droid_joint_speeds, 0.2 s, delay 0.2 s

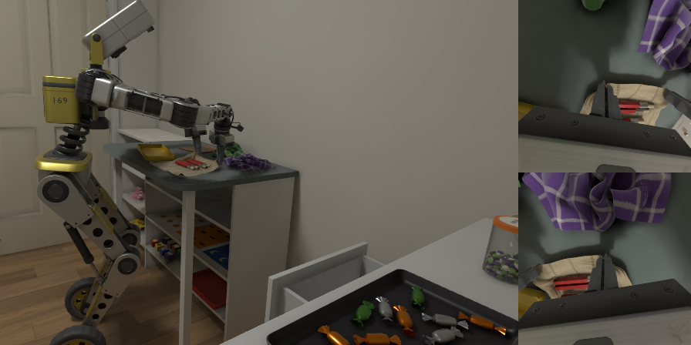R joints 77 21 -82 77 83 -81 28, 517 -45 843, 3 19 -98, 45 -88 -16, 2. L joints 71 38 -78 107 71 -83 93, 447 99 846, 16 -15 -97, 41 -89 21, 2. Torso joints 354. Base. Camera 191 -1490 1142, 32 92 -23, 95 -31 7

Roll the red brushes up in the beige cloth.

[0.02, 0.25, 0.04, 0.50, -0.12, 0.07, 0.23, 1.00, 0.15, 0.00, -0.10, 0.31, -0.12, -0.07, 0.31, 0.95, 0.007, 0.000, 0.000, 0.00]
